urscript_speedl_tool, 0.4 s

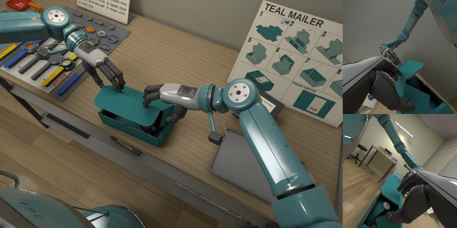R -15 476 295, -42 90 10, -81 -42 40, 58, tips 15 11 125, 21 84 125, 4 85 125. L -164 499 392, 36 85 -38, -75 51 42, 66, tips 14 -6 125, 21 -89 125, 4 -85 125. Base. Camera 652, 3 86 52, 100 -4 0

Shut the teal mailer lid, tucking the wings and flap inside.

speedl(in_tool([0.081, -0.001, -0.006, 0.23, -0.45, 0.51]), a=5) # right
rq_move(91) # right
set_thumb([0.000, 0.000, 0.000]) # right
set_index([0.000, 0.000, 0.000]) # right
set_middle([0.000, 0.000, 0.000]) # right
speedl(in_tool([0.000, 0.000, 0.000, 0.00, 0.00, 0.00]), a=5) # left
rq_move(81) # left
set_thumb([0.000, 0.000, 0.000]) # left
set_index([0.000, 0.003, 0.000]) # left
set_middle([0.000, 0.000, 0.000]) # left
set_base([0.000, 0.000, 0.000])
